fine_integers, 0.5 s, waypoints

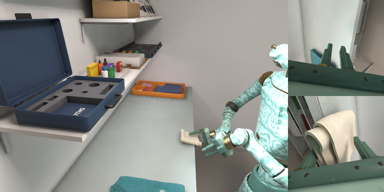R 530 -50 801, 93 1 -36, 36 -1 93, 86. L 475 239 925, 74 -14 -65, -64 13 -76, 20. Base. Camera 614 1161 1606, 19 -90 -38, -98 -21 0
53020,-5018,80057,14792,14724,10253,8610,47497,23880,92509,-15606,18942,-8664,1999,0,0,0

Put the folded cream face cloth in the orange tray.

52210,-5000,80621,14830,14766,10221,8310,47472,23859,92490,-15605,18942,-8664,1999,-3,-5,0
